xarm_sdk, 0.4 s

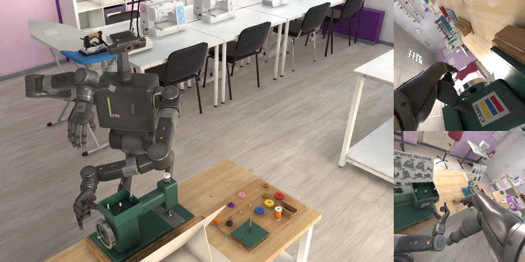R 504 8 460, 0 0 -100, 100 0 0, 96, tips 15 -12 123, 21 106 124, 4 106 125, -13 107 122, -28 104 102. L 640 42 173, 61 78 -12, -78 62 7, 70, tips 15 11 123, 16 -105 124, 6 -43 77, -10 -40 66, -21 -39 60. Base. Camera 1722 621 1280, -84 -14 -52, -16 99 -1
right.set_servo_cartesian([504.3, 8.0, 460.3, -179.8, -0.2, 90.0])
right.set_gripper_position(850)
right.move_thumb(15.0, -12.1, 123.1)
right.move_index(21.1, 105.6, 124.2)
right.move_middle(4.0, 106.3, 125.3)
right.move_ring(-12.5, 106.7, 121.6)
right.move_little(-28.1, 104.4, 102.2)
left.set_servo_cartesian([639.8, 41.7, 173.1, 150.0, 82.1, -158.2])
left.set_gripper_position(618)
left.move_thumb(15.2, 10.9, 123.4)
left.move_index(16.1, -104.7, 124.2)
left.move_middle(6.1, -43.2, 77.5)
left.move_ring(-9.7, -40.1, 65.9)
left.move_little(-21.1, -38.8, 59.8)
base.move(0.0, 0.0, 0.0)

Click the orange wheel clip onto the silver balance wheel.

right.set_servo_cartesian([504.3, 8.1, 460.4, -179.8, -0.2, 90.0])
right.move_thumb(14.9, -12.0, 123.1)
left.set_servo_cartesian([634.1, 42.7, 187.2, 149.9, 82.1, -158.2])
left.set_gripper_position(488)
left.move_thumb(15.0, -0.2, 124.3)
left.move_index(15.1, -93.8, 125.2)
left.move_middle(5.9, -43.0, 74.6)
left.move_ring(-9.8, -40.7, 65.2)
left.move_little(-20.9, -38.7, 59.8)
base.move(-0.1, 0.1, 0.0)
